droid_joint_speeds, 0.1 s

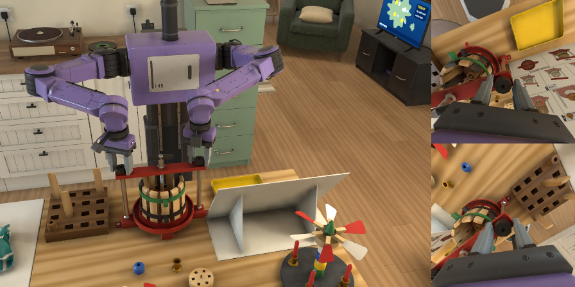R joints 101 52 83 98 -47 -110 -68, 522 -232 245, 0 1 -100, -50 -87 0, 42. L joints 109 16 73 82 -41 -97 62, 525 18 245, 0 0 -100, 49 87 0, 42. Torso joints 797. Base. Camera 1557 -207 1019, -80 22 -56, 24 97 3

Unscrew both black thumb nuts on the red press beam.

[0.34, -0.03, -0.42, 0.01, 0.04, 0.27, 1.93, 0.55, -0.26, 0.05, 0.34, 0.00, -0.16, -0.29, -1.89, 0.55, 0.000, 0.000, 0.000, 0.00]
